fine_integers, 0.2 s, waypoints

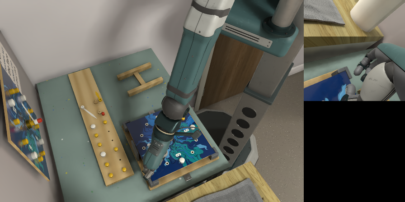R 57 610 65, 2 1 -100, -1 100 1, 12, tips 18 28 106, 17 66 108, 6 43 74. Base. Camera -118 861 840, 35 -48 -80, -81 -59 -1
5676,61043,6456,-147,31206,178,1201,1775,2758,10635,1743,6588,10774,649,4330,7415,0,0,0

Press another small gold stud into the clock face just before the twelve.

9378,64996,6412,409,31065,327,1131,1785,2748,10668,1759,6590,10781,571,4352,7392,7,0,-4
